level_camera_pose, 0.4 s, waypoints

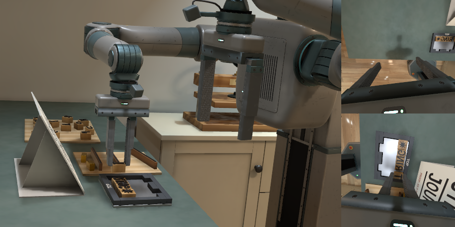R -97 398 1296, 0 100 0, -95 0 -31, 33. L 115 206 954, 0 100 0, -47 0 88, 128. Base. Camera 467, 2 20 98, 100 -9 0
R476599574500600500405500469033 L529551489500600500453500588128 B500500500

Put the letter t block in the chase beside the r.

R476600574500600500405500469027
